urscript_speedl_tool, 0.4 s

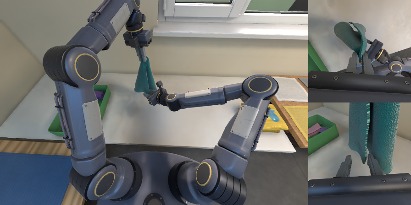R -38 571 470, -60 47 65, 74 0 68, 38. L -56 350 506, 16 98 -7, 91 -17 -39, 11. Base. Head 3 55. Camera 727, 0 82 57, 100 0 0

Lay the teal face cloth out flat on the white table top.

speedl(in_tool([0.001, -0.003, 0.040, 0.00, 0.00, 0.00]), a=5) # right
rq_move(168) # right
speedl(in_tool([0.000, 0.000, 0.000, 0.00, 0.00, 0.00]), a=5) # left
rq_move(242) # left
set_base([0.000, 0.000, 0.000])
set_head([0.00, 0.00])
